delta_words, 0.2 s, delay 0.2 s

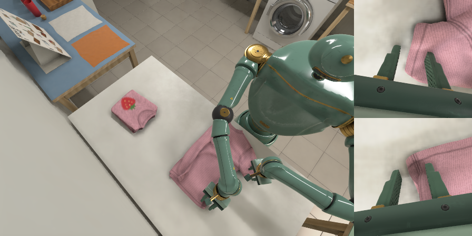R 125 925 -30, -35 86 -36, -71 0 71, 40. L 370 930 106, -1 100 0, -14 0 99, 41. Base. Camera 948, -2 91 42, 100 2 0

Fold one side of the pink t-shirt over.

R right 0 tipaway 0 close 3 L right 0 close 5 B500500500
